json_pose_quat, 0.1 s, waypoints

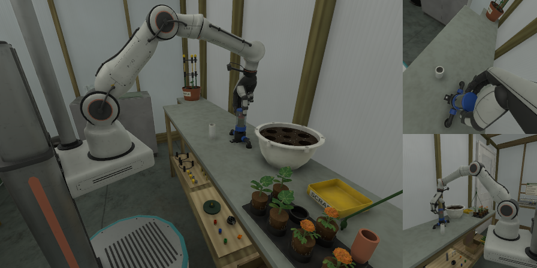R 680 -147 160, -17 -30 -94, 49 80 -34, 50, tips 22 31 176, 34 103 178, 8 103 178, -15 61 79, -31 60 72. Base. Camera -79 -722 455, 59 70 -41, 76 -65 -2
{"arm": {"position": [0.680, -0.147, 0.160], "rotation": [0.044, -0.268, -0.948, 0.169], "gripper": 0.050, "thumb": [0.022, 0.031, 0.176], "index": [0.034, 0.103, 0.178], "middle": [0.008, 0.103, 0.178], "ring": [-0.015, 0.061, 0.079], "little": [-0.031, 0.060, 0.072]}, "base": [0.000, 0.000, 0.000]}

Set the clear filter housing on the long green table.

{"arm": {"position": [0.677, -0.146, 0.162], "rotation": [-0.002, 0.014, -0.985, 0.171], "gripper": 0.035, "thumb": [0.022, 0.049, 0.173], "index": [0.033, 0.093, 0.176], "middle": [0.009, 0.094, 0.175], "ring": [-0.015, 0.062, 0.079], "little": [-0.030, 0.059, 0.073]}}
